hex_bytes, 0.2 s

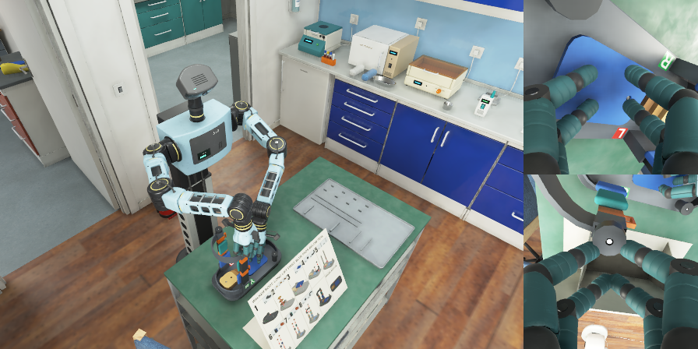R -52 1016 717, 9 99 -5, 52 0 86, 16, tips 18 -16 129, 19 15 130, -19 5 131, -19 -5 131. L -32 1253 854, -11 89 -44, -21 -45 -87, 23, tips 19 20 132, 19 -19 131, -19 -20 131, -19 20 131. Base. Camera 1314, 0 67 74, 100 1 0

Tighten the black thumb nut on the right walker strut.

8007FB803809805819FE98008008007F3809806800800800800800800800800800800800800B66800800800800800800800800800800800800800800800
